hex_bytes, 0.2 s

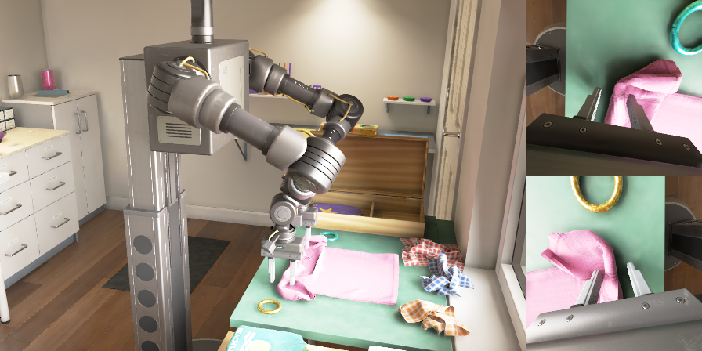R 56 720 1300, 0 100 0, -97 0 25, 46. L 115 719 1525, 0 100 1, 97 0 -25, 46. Base. Camera 742, 0 31 95, 100 -1 0

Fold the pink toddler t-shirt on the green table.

8068507B08008008009488017B87AE800800800940800800800
